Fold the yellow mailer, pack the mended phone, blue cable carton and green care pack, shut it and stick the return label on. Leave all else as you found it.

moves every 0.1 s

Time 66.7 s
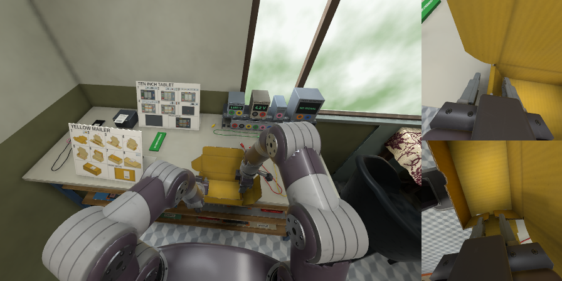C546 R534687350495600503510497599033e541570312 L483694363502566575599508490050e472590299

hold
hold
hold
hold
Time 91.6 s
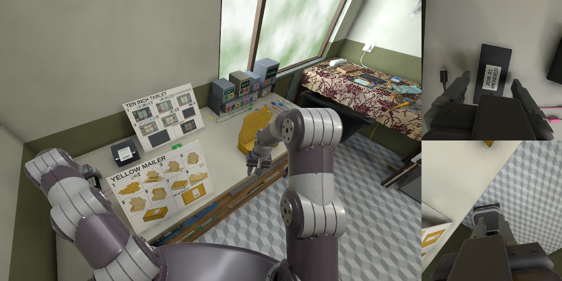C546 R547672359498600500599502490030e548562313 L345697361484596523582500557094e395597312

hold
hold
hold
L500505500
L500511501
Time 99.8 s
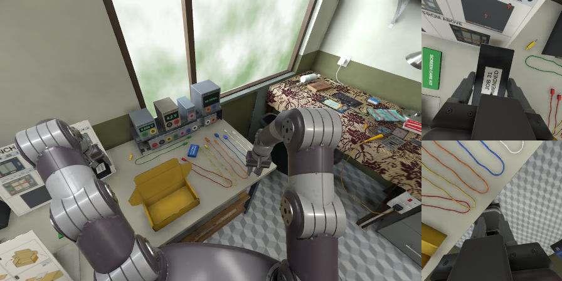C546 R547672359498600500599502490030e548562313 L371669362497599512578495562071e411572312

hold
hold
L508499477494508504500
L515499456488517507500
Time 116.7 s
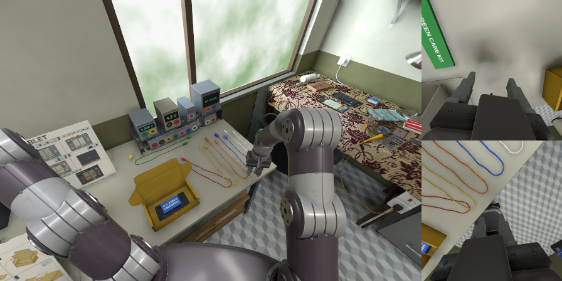C546 R547672359498600500599502490030e548562313 L380683313504600502597496522072e404563295

L446510508496485506500
L446512506498486505500
L447514504499488504500
L448515502500489502500
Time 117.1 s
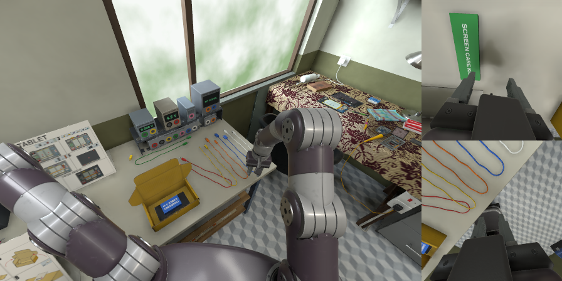C546 R547672359498600500599502490030e548562313 L358689317499600497591502541072e395575297

L449517500501490501500
L450520498502491500500
L462517498502493500500
L482508498
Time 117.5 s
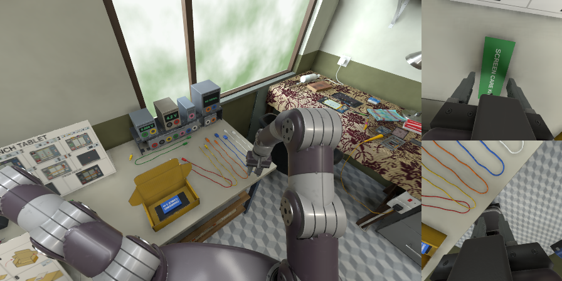C546 R547672359498600500599502490030e549562313 L338697317501600499585500553072e385592295

L496501499501499501500
L500498499
hold
L501501501
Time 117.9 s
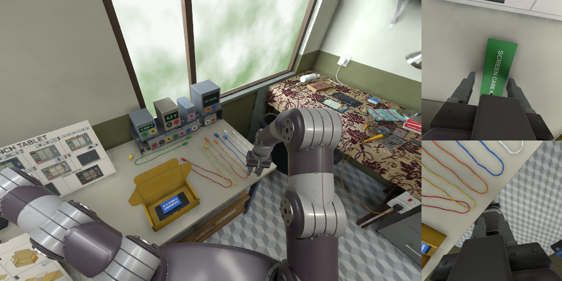C546 R547672359498600500599502490030e548562313 L337697317500600499585500553072e384593295

L503504504501499501500
L503506504
L502507501
L501507499
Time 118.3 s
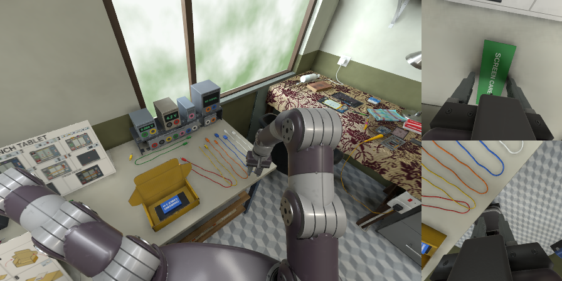C546 R547672359498600500599502490030e548562313 L338701318499600500584501554072e384595296

L501506499
L501504499
L501502499
hold
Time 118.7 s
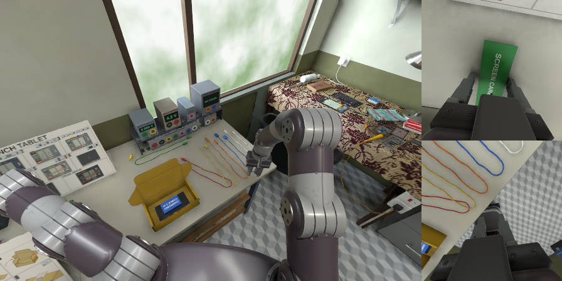C546 R547672359498600500599502490030e548562313 L338702318499600500584500554072e384596296

hold
L501502499500500500497
hold
L501501499500500501497
hold
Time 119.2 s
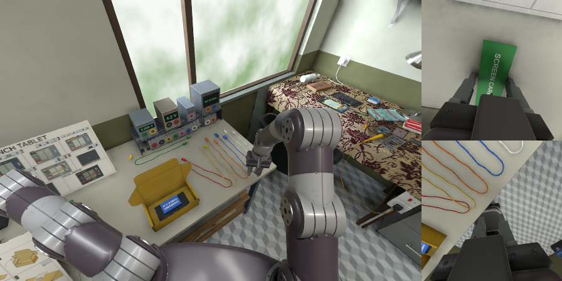C546 R546672359498600500599502490030e548562313 L338702318500600501584500554067e383596296

L500501499500500501497
hold
L500501499500500501497
hold
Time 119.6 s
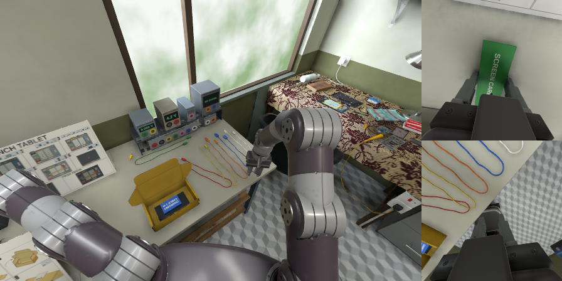C546 R546672359498600500599502490030e548562313 L338702318500600501584500554062e384596296

L500501498500500501497
hold
L499501498499500500497
hold
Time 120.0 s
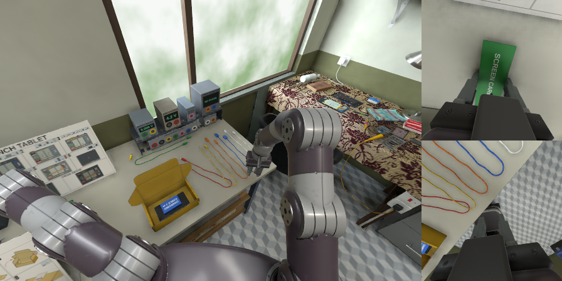C546 R546672359498600500599502490030e548562313 L338702318500600501584500554058e383596296

L500501499500500501497
hold
hold
hold
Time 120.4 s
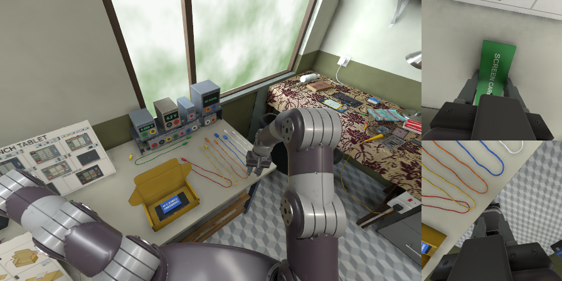C546 R547672359498600500599502490030e548562313 L338702318500600501584500554057e384596296

R504498488506499505500 L509486495499502501500
R508496478512499508500 L520474491497505502500
R509495481510500505500 L534475487496508503500
L545486483494510503500
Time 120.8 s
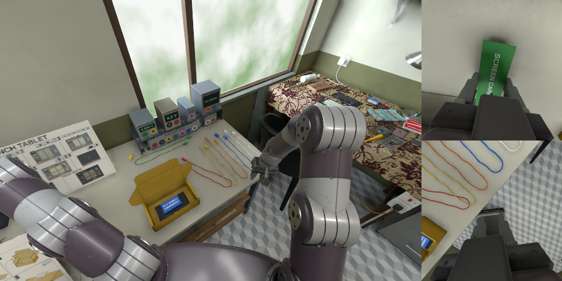C546 R549671353491599512599511491030e552557308 L348694315497600497589505546057e388585296

R501500499 L549494483493512503500
L550496483493512503500
L550495482493511504500
R501499499500500501500 L550494481494510505500
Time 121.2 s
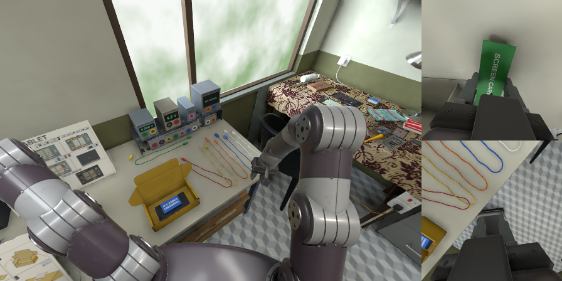C546 R549671353491599512599510492030e552557307 L369693307489599488594514530057e398573298

L550494480495509505500
L550495481496509504500e525486504
L550496482498507503500
L550496483499506502500
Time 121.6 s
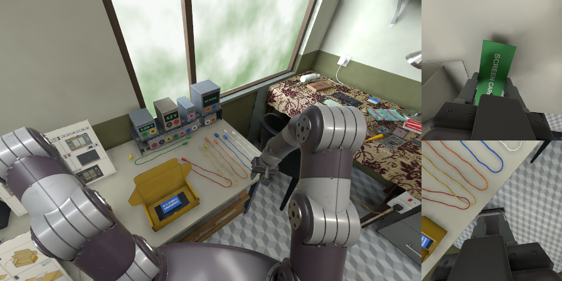C546 R549671353490599512599511491030e552557307 L389690300482597485596521518057e409566299

L551496483499505502500
L552496484499503502500
L552497487500502501500
L549497489500502500500
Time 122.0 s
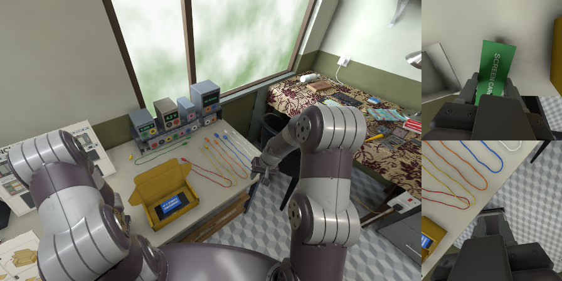C546 R549671353490599512599511491030e552557307 L411689294478596486596524512057e427564295

L531498493500501500500
hold
L501500499
hold
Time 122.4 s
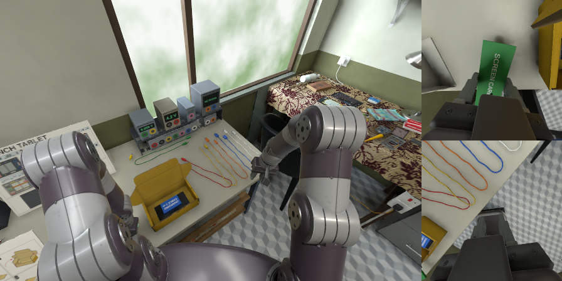C546 R549671353490599512599511492030e552557307 L416689293478596485596524512057e434564294

hold
B500499506
B499498517
B498496530
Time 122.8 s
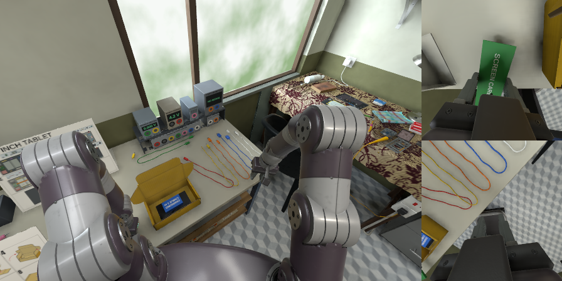C546 R549671353490599512599511492030e552557307 L416689293478596485596524512057e433564294

R500499498 B497494542
B497492553
B497491561
B496490568
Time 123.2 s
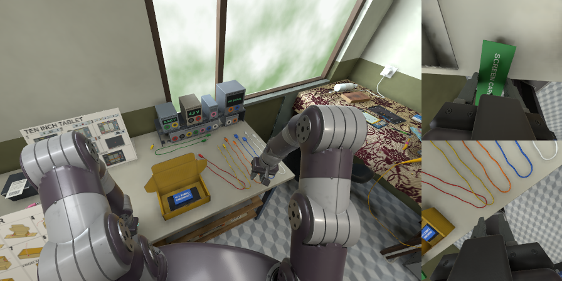C546 R549671353490599512599511491030e553557306 L416689293478596486596524512057e434564296

B496489573
B496489577
B496489578
B496489577
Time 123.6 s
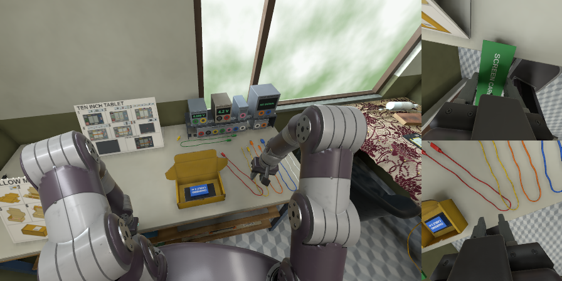C546 R549671353490599512599511491030e552557307 L416689293478596486596524512057e433564294

B496489574
B496490568
B497491561
B497492552
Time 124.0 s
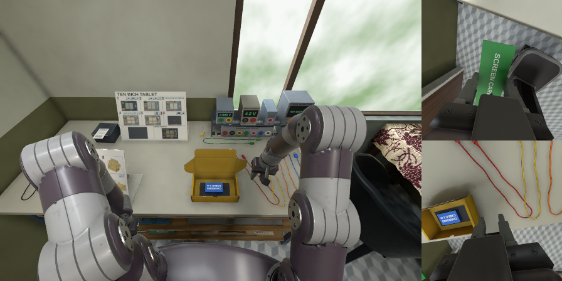C546 R549671353490599512599511491030e552557307 L416689293478596486596524512057e434564296

B498494542
B498496530
B499498517
hold
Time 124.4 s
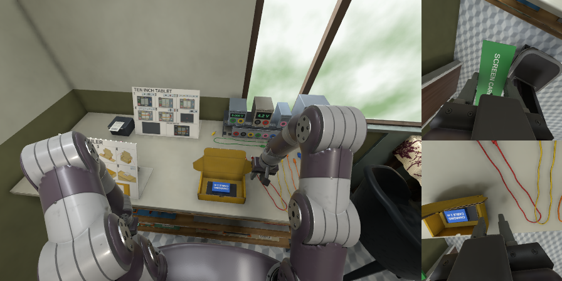C546 R549671353490599512599511492030e552557307 L416689293478596486596524512057e433564295

hold
hold
hold
hold
L516486510500509499500
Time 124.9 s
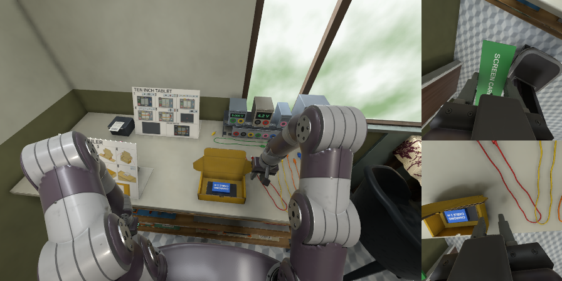C546 R549671353490599512599511492030e552557307 L416689293478596485596524512057e433564294

L533474522499517497500
L542471527499522496500
L544476527499523496500
L545481527498524495500
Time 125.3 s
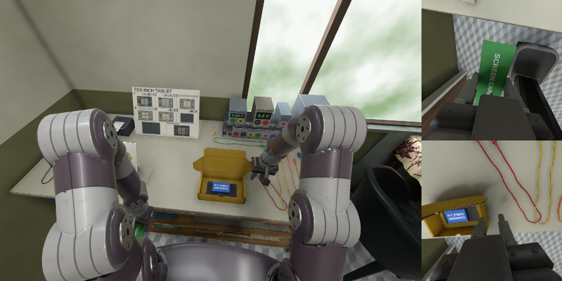C546 R549671353490599512599511491030e551557307 L429679302478597490597521488057e446553299

L546485527498525495500e531486506
L548490526498526495500e530494499
L549494525499526495500e528498500
L549499524499526494500e525503504
